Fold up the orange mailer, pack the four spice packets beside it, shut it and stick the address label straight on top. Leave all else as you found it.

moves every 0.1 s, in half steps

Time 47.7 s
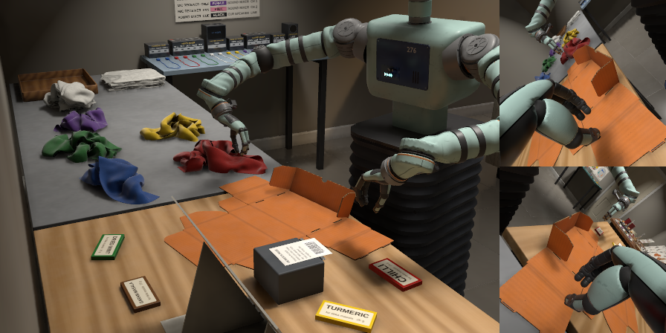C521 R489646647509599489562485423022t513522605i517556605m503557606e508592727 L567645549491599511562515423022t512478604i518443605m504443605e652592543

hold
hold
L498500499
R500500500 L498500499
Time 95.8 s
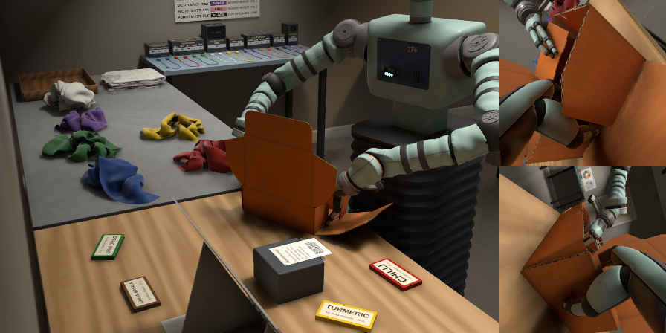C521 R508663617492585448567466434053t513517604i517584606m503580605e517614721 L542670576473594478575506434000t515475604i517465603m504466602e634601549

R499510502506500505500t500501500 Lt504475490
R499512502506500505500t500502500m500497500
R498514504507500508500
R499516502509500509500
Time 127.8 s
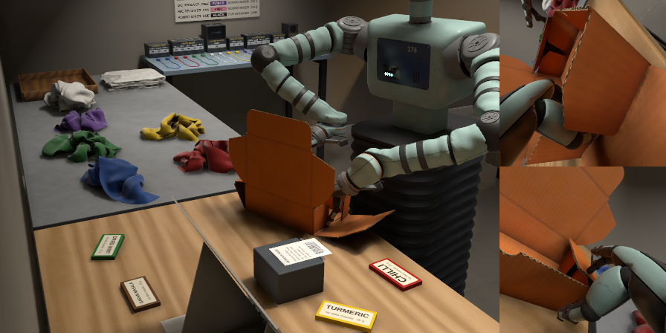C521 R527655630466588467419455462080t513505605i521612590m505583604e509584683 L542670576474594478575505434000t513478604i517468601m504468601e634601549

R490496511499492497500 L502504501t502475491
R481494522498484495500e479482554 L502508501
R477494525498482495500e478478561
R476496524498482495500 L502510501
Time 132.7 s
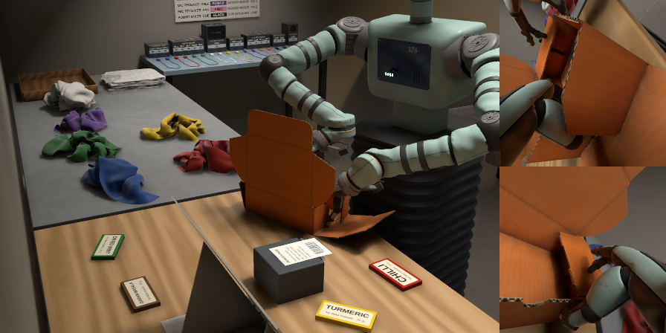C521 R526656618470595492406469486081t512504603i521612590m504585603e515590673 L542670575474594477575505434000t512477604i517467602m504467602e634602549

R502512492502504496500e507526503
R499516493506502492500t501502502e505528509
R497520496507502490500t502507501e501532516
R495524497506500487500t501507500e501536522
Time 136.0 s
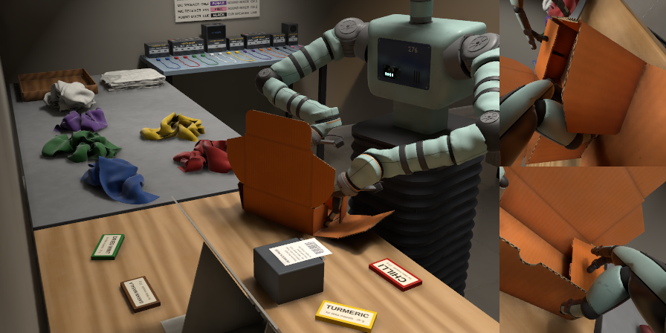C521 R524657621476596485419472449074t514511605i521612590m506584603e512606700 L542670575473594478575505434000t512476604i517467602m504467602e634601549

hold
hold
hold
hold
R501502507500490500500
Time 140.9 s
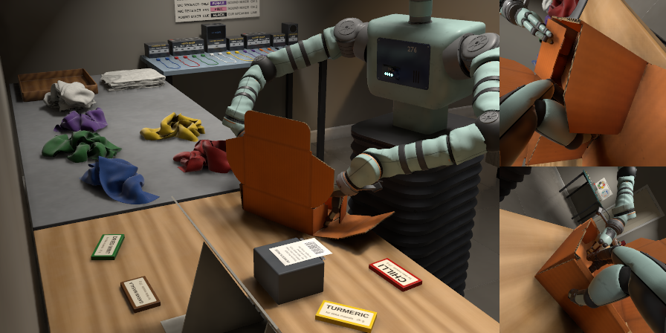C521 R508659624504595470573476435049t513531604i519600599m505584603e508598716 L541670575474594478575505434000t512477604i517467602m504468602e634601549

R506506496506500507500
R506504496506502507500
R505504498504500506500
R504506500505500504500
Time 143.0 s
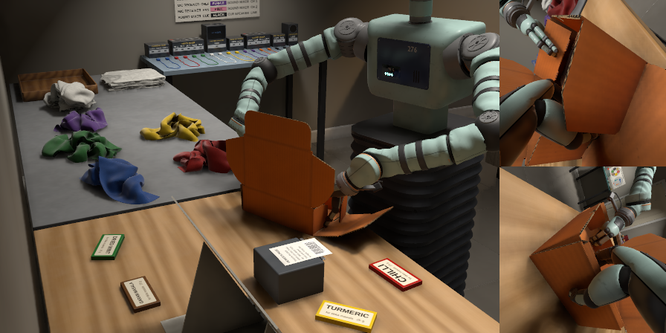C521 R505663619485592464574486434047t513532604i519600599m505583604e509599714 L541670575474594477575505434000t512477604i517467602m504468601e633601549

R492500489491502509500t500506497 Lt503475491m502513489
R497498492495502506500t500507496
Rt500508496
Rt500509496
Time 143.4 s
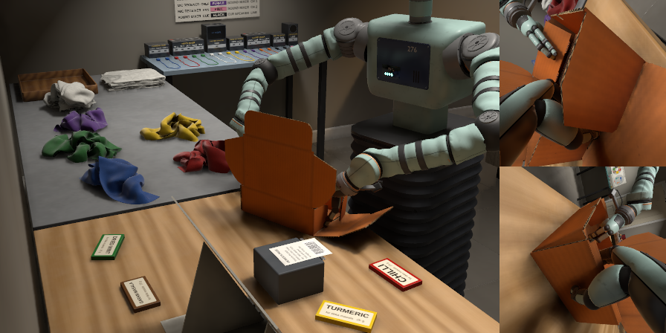C521 R504663617481590461574487434044t514535601i519600599m505584604e509600714 L541670575474594477575505434000t512477604i517467602m504468601e633601549

hold
hold
R504500497500498500500t499489504i499494504m498497502
Rt499487504i499484507
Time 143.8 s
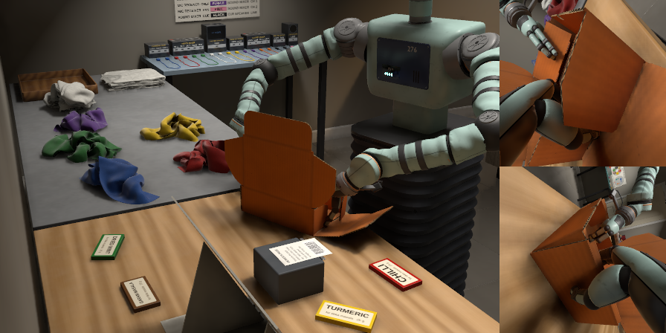C521 R504663617481590460574487434046t513531603i518597601m504584605e509601714 L541670575474594477575505434000t512477604i517467602m504468601e633601549

R503500499500498500500
R502500501500498500500i500487503m500499500
R501502503500496500500t500497500i500494501
Rt501502499i500498501m500499500
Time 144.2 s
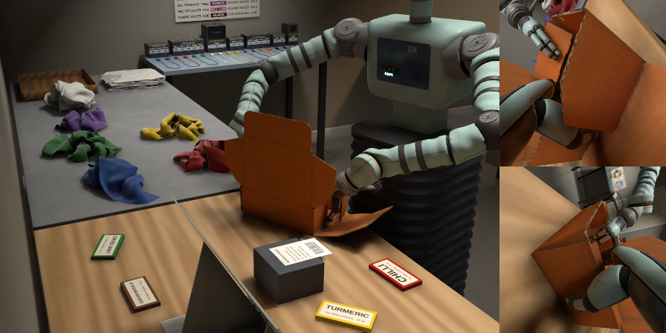C521 R504663617482590460576486436048t512523605i518584605m504582605e510602714 L541670575474594477575505434000t512477604i517467602m504468601e633601549

R500500500t501505498i500498501m500498500
R502502501502500501500t501506498i500497501m500497500
R503502499503500504500t500504499
R501504498503500504500
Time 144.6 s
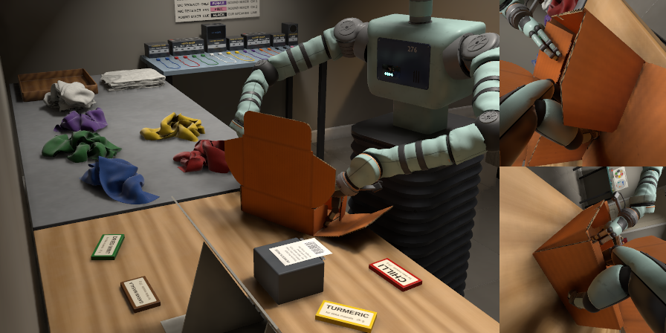C521 R504664617481590461576488436041t513529603i517584606m503580605e510602714 L541670575474594477575505434000t512477604i517467602m504468601e633601549

R500504500503500504500
R502504501
R502504501i500497501
R500504500504500502500
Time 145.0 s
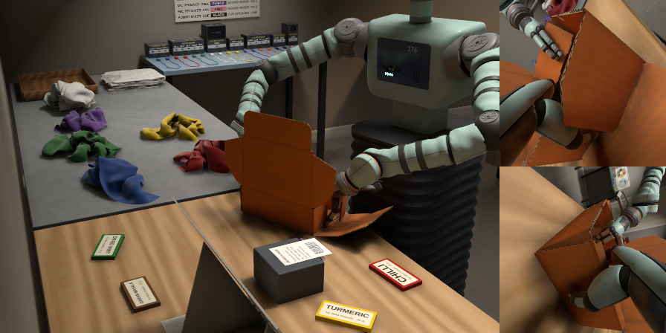C521 R504665617480590461576489436040t513529603i517584606m503580605e510602713 L541670575474594477575505434000t512477604i517467602m504468601e633601549

R500504500
R500504500
R500504500501500503500
hold
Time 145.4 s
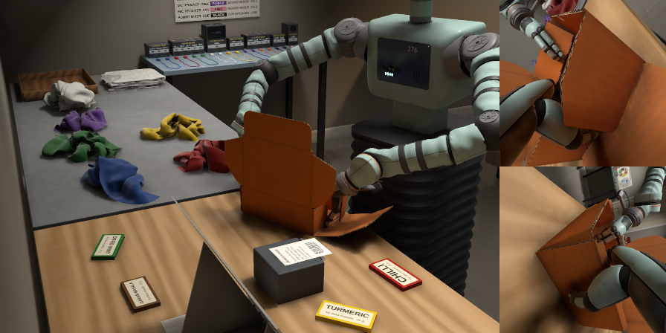C521 R504665617479590462576491436041t513529603i517584606m503581605e509601713 L541670575474594477575505434000t512477604i517467602m504468601e633601549

Li497515490
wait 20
Lm502513488
hold
hold
hold
hold
R503500499
R504498497
R504498497502500501500
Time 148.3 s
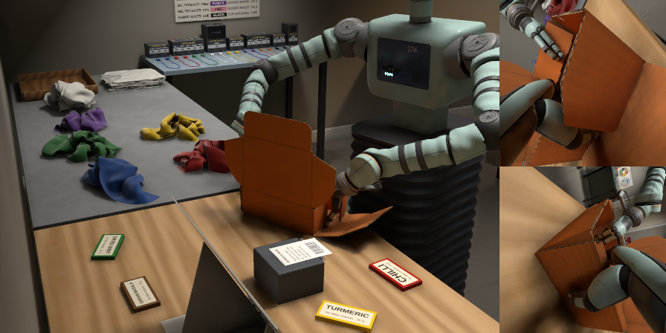C521 R505665617479590462576491436040t513529603i517583606m503580605e509601712 L541670575474594477575505434000t512477604i517467602m504468601e633601549

R504498497
R503498499t500503499
Rt500504499i501497501
Rt501505499m500499501
Rt501506498i500496501m500498500
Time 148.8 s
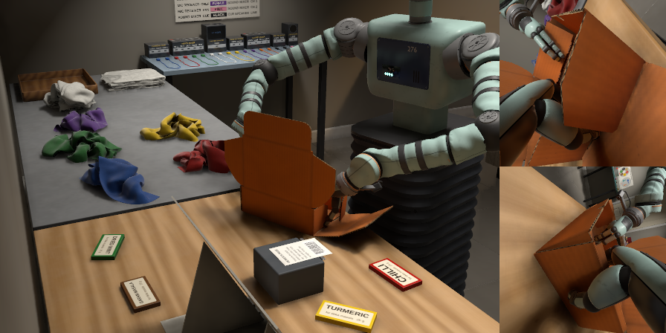C521 R505665616479590462576491436040t513529603i517583606m503580605e509601712 L541670575474594477575505434000t512477604i517467602m504468601e633601549

Rt501507498i500495501
Rt501508498i500495501m500498500
Rt501509497i500495501m500498500
Rt501509497i500494501m500497500
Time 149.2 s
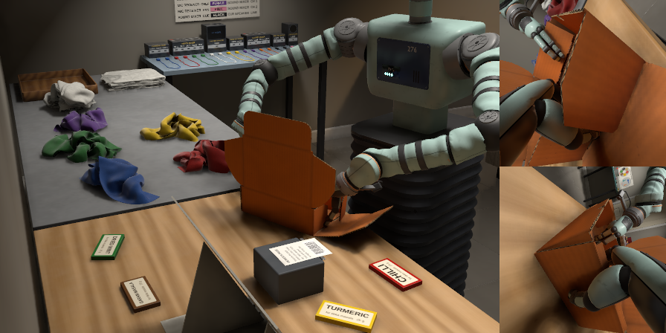C521 R505665617479590463576491436038t513530603i517581607m503579605e509601712 L541670575474594477575505434000t512477604i517467602m504468601e633601549

Rt501510496i500493501
Rt501511496i500493501m500497500
Rt501512495i500492501m500497500
Rt501513495i500491501m500496500
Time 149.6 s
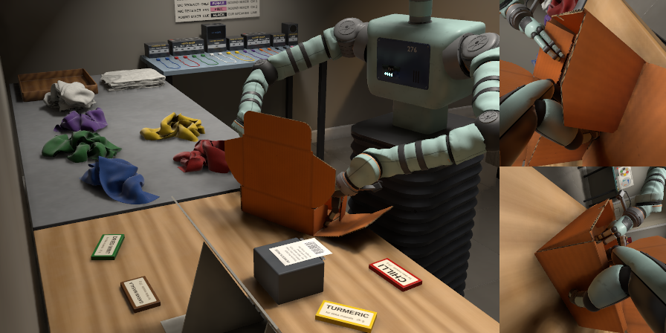C521 R505665617479590463576491436036t513530603i517580607m503577605e509601712 L541670575474594477575505434000t512477604i517468602m504468601e633601549

Rt502514495i500491501
Rt502515494i500490501m500496500
Ri501501499m500494500
Ri501494500m500487500
Rt502515494
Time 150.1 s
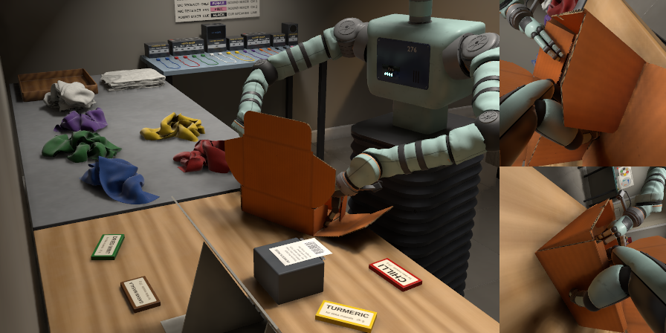C521 R505665617479590463576491436035t513531603i518581606m503577605e509601712 L541670575474594477575505434000t512478604i517468602m504468601e633601549

hold
Ri500496500
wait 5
Rt500505498i500493500m500495498
Rt502518492i499482500m500490498
Rt504529484i499474498m500485497
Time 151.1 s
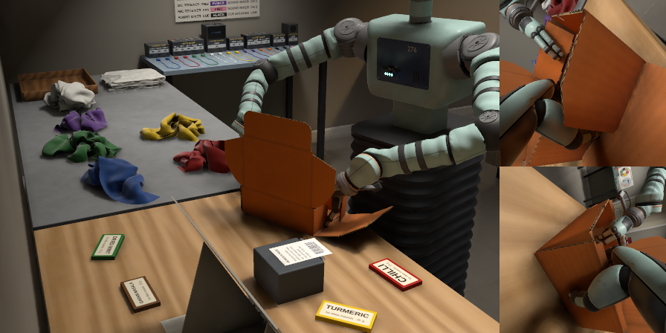C521 R505665616479590463576491436031t513530603i518575606m503573605e509601712 L541670575474594477575505434000t512477604i517468602m504468601e633601549

Rm500487498
Rt504530483m500488497
Rt504527485i500480498m500489498
Rt501508497i500502500m500507500
Rt500499500i500510499m500519499
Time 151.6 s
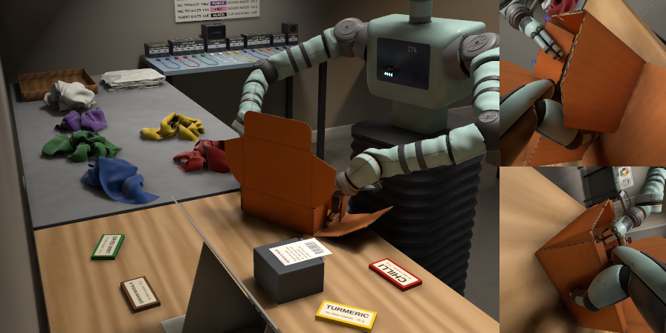C521 R505665617479590463576491436029t513531603i518574606m503572605e509601712 L541670575474594477575505434000t512478604i517468602m504468601e633601549

Ri501519495m500520498
Rt500501500i502519494m500518498
Ri503519492m500503500
Ri504517490m500495501
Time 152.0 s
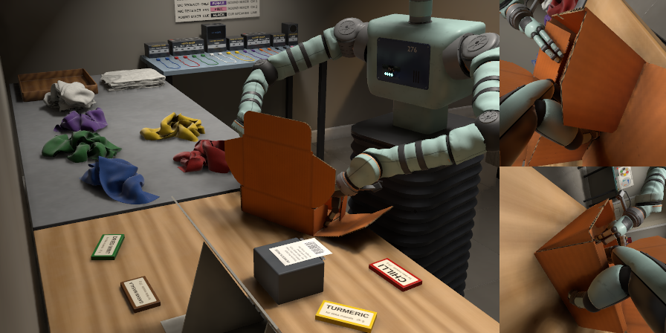C521 R505665617479590463576491436055t513529603i519598600m503594604e509601712 L541670575474594477575505434000t512478604i517468602m504468601e633601549

Ri504516488m500490501
Ri501511492m500485502
Ri499503498m501482501
hold
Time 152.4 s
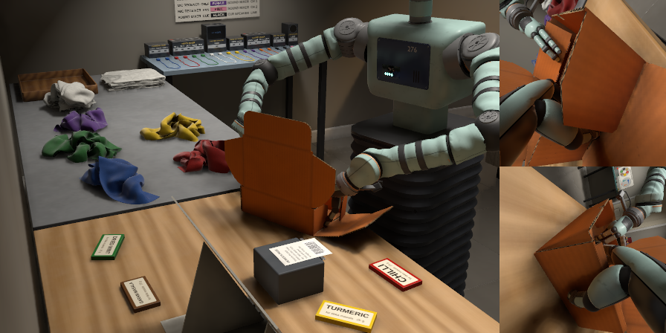C521 R505665616479590463576491436059t513529603i522614589m503586605e509601712 L541670575474594477575505434000t512478604i517468602m504468601e633601549

Ri499497503m500502500
Rm500506500
Rm499509499
hold
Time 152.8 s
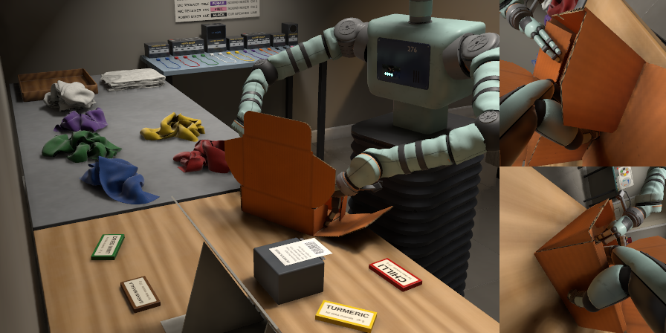C521 R505665617479590463576491436058t513529603i521611592m503589605e509601712 L541670575474594477575505434000t512478604i517468602m504468601e633601549

Rm500502499
Rm501495500
hold
hold
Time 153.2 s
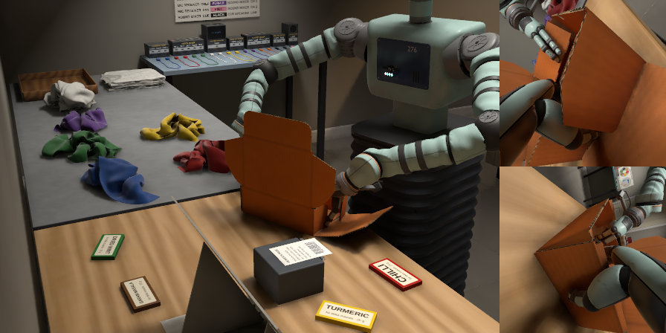C521 R505665617479590463576491436059t513529603i521611592m503590604e509601712 L541670575474594477575505434000t512478604i517468602m504468601e633601549

R500494500499500493500
R496492503497498483500
R496490503496498480500
R496490503495500482500
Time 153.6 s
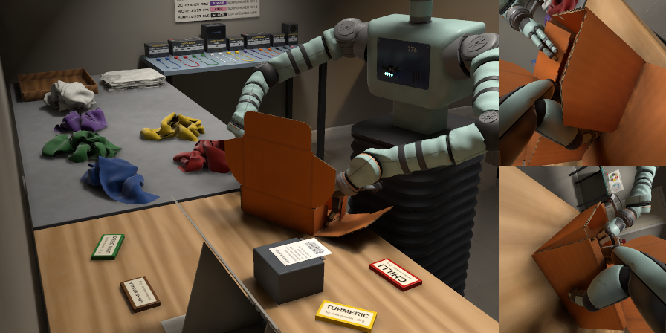C521 R505664617488591461576483437057t513530603i521611592m503589604e510603712 L541670575474594477575505434000t512478604i517468602m504468601e633601549

R495488502495500482500
R496488503496498480500
R497488501496496480500 Lt504475491i497516489
R497486501496496480500
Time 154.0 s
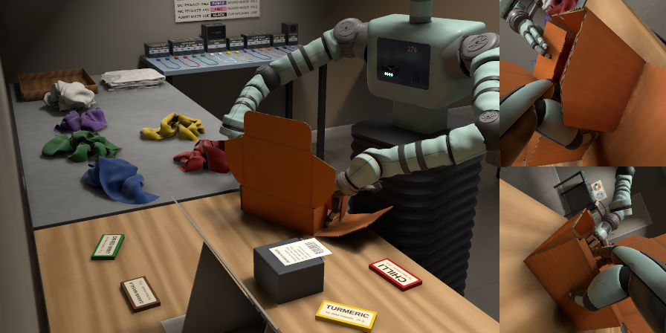C521 R504662617502590457573469439056t513530603i521611592m503588604e512606711 L541670575474594477575505434000t512478604i517468602m504468601e633601549

R496486503499498484500e507516490
R496488503502498490500e504512491
R494488504504498495500e500502491
R491486505507498499500e497496492
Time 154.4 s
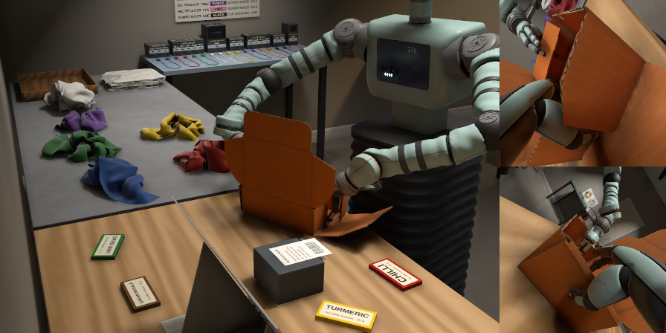C521 R503659618510590457571463440056t513531603i521611592m503588604e512608710 L541670575474594477575505434000t512478604i517468602m504468601e633601549

R489486508509498500500e497494492
R491488509507498499500e499494493
hold
R500498500
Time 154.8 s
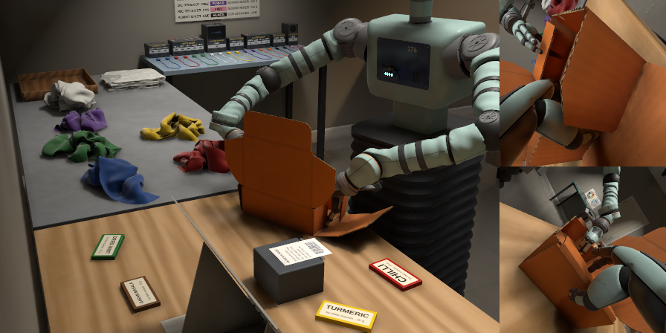C521 R501657620512592462572466440056t513531603i521611592m503588604e512607709 L541670575474594477575505434000t512478604i517468602m504468601e633601549

hold
L500498500500500500500
hold
hold
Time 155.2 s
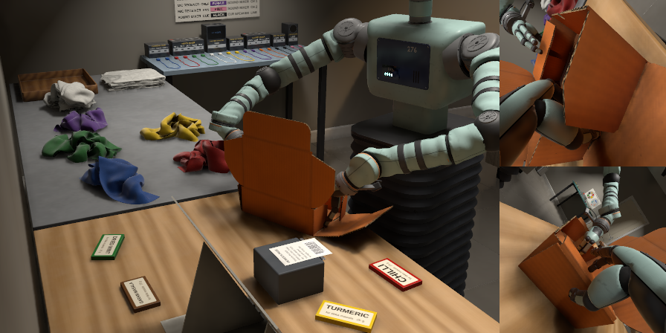C521 R501657619512592462572466440056t513531603i521611592m504589604e512607709 L541670575474594477575504434000t513478604i517468601m504469601e633601549

hold
hold
R501496503
R500496504
R500496504
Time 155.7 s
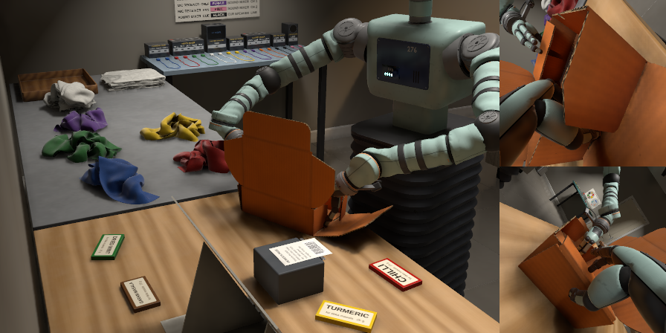C521 R501657620512592462572466439056t513531603i521611592m503588604e512606709 L541670575474594477575505434000t513478604i517468601m504469601e633601549

hold
hold
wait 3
R501498503
hold
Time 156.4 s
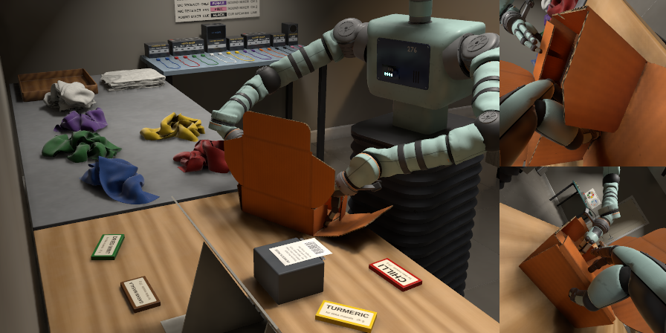C521 R501657620512592462572466439056t513531603i521611592m503588604e512606710 L541670575474594477575505434000t513478604i517468601m504469601e633601549

hold
hold
R502500501 L502504501t502474491
R502502501 L502506501
hold
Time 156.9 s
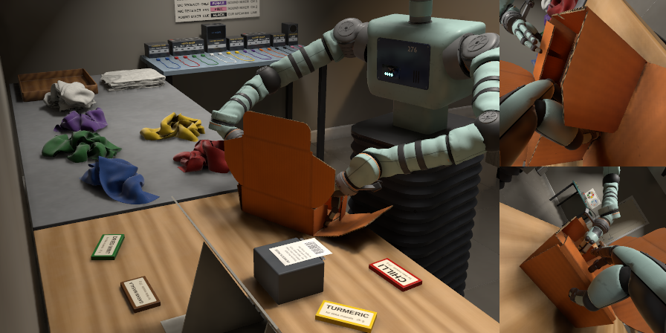C521 R501657620512592462572466439056t513531603i521611592m503589604e512606710 L541670575474594477575505434000t512478604i517468601m504469601e633601549

R502500501 L503506499
hold
hold
Rt498481502
Rt496468502
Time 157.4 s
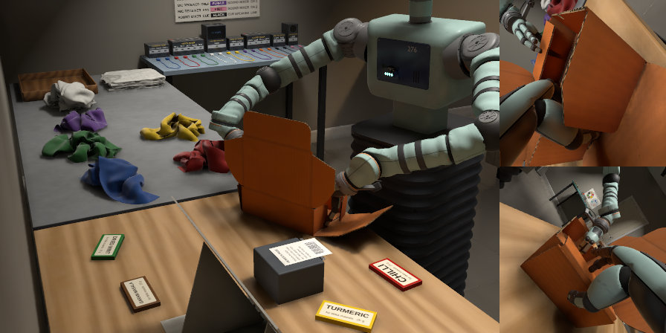C521 R501657620512592462572465439065t512523604i521611592m503589604e512607710 L541670575474594477575504434000t512478604i517468601m504469601e633601549

Rt496470501
Rt497478499
Rt498483497
hold
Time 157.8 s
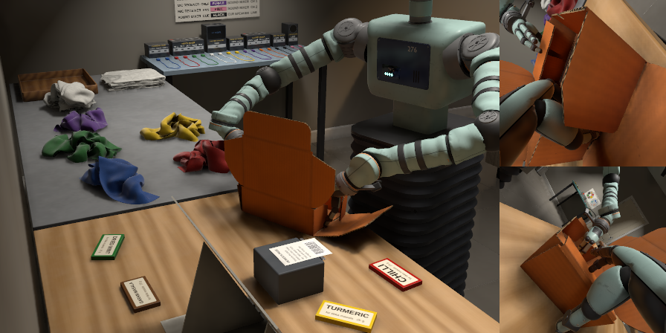C521 R501657620512592462572465439081t508492604i521611592m503589604e512607710 L541670575474594477575504434000t512478604i517468601m504469601e633601549

hold
hold
hold
R509496504508518502500
R515494509513538501500
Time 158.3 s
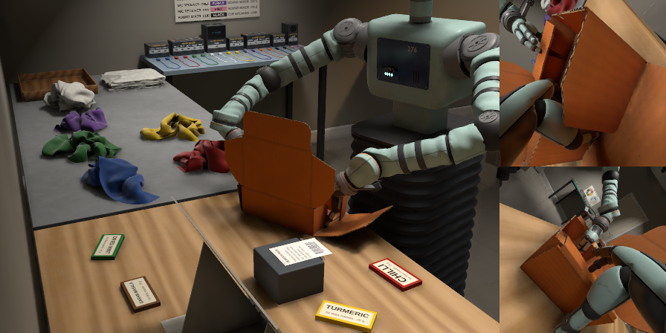C521 R501657621510593464568467435081t508488602i521611592m503589604e512606712 L541670575474594477575504434000t512478604i517468601m504469601e633601549

R521494512514544502500
R521494507513544501500
R521494503510544498500
R522496501508546497500
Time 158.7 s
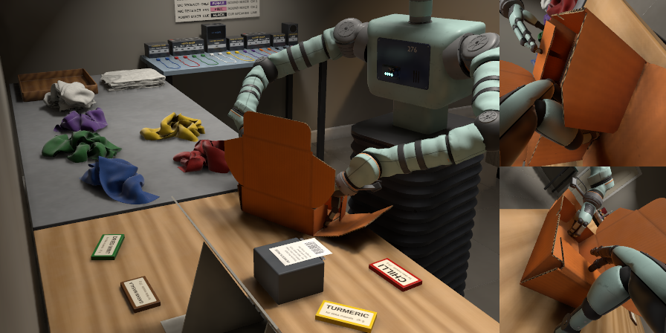C521 R505656623499596471542474413081t508488602i521611592m503590604e510599722 L541670575474594477575504434000t512478604i517468601m504469601e633601549

R522496501509546495500
R526496501508544493500
R527496499503544493500e512528517
R523496498501546494500e529570522
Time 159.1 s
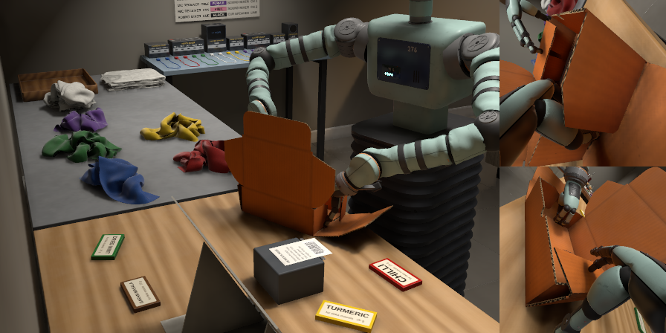C521 R509656623495597477513478403081t508488602i521611592m503589604e509595725 L541670575474594477575504434000t512478604i517468601m504469601e633601549

R520496496500546496500e533578513
R519498493500548496500
R518498491500548496500
R517498488499548497500
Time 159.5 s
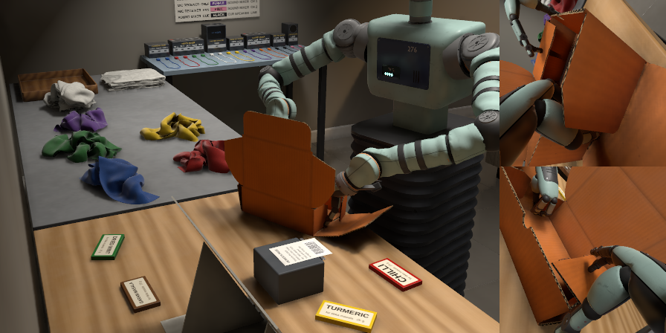C521 R514655622491597479474478406081t508488602i521611592m504588604e516611726 L541670575474594477575504434000t512478604i517468601m504469601e633601549

R517500488499548497500
R515500487498548499500
R513500486498548499500
R514500484498548499500
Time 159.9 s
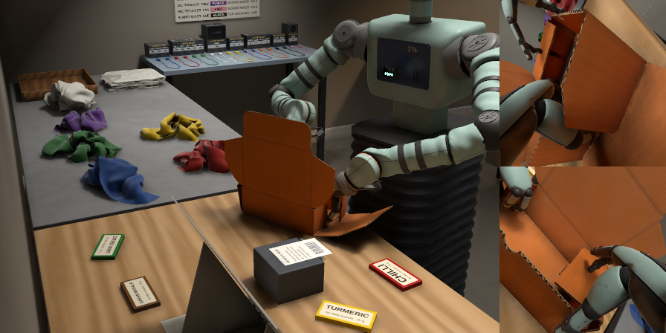C521 R517655619486597481442476422081t508488602i521611592m504588604e526625719 L541670575474594477575504434000t512478604i517468601m504469601e633601549

R515500483498548499500
R513500482500548500500
R510502483502546501500
R508502484502540501500e553528439
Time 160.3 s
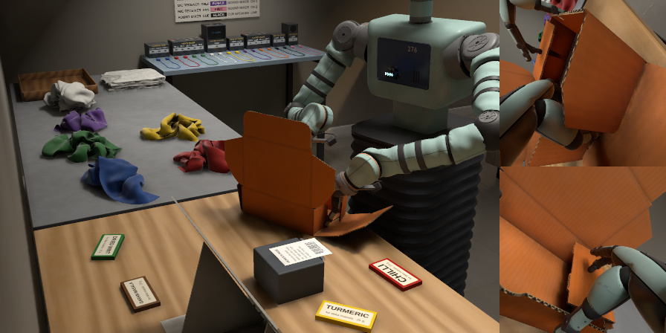C521 R520655615481597485419476447081t508488602i521611592m504588604e539637706 L541670575474594477575504434000t512478604i517468601m504469601e633601549

R504502486501534503500t499500500e541518451 L502506501
R503504488501526503500
R503506493501518503500t500503501
R502506496502512501500t502504501
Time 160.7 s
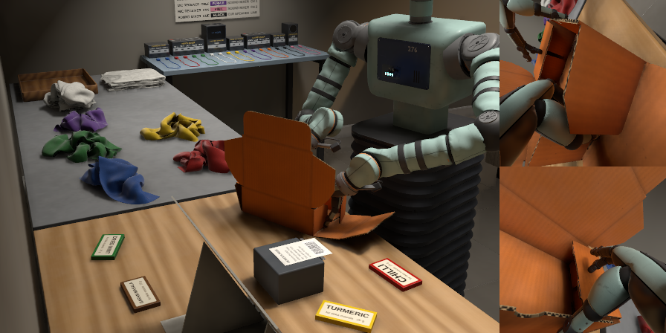C521 R520655613476596489410474465081t504487601i521611592m503588604e546640698 L541670575474594477575504434000t512478604i517468601m504469601e633601549

R501508498t503507502
R500508500503502499500t504508503
hold
hold
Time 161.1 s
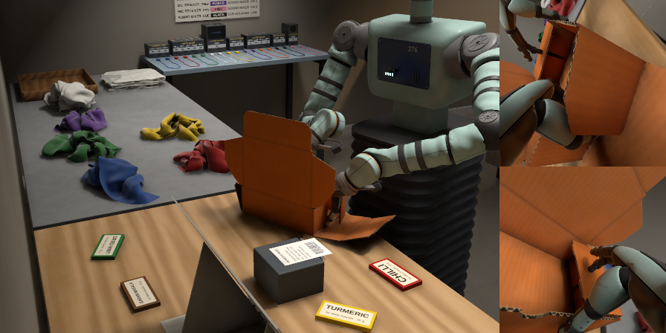C521 R520656612476596490409474467081t505491602i521611592m504589604e547640697 L541670575474594477575504434000t512478604i517468601m504469601e633601549

hold
Lm502512490
hold
R498508499504502497500
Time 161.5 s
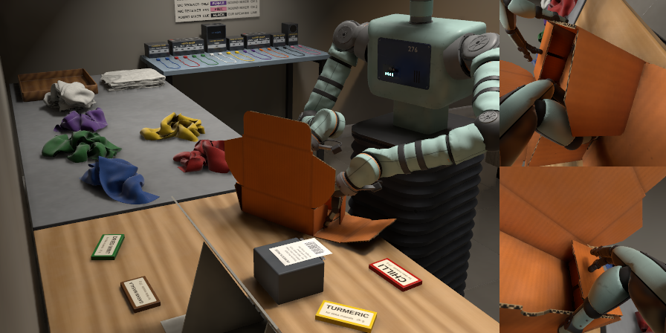C521 R520656612476596490409474467081t505492603i521611592m504589604e547640697 L541670575474594477575505434000t512478604i517468601m504468601e633601549

R498510499503500495500
R497510501503498493500
R496510503505494494500
R496510505504486495500
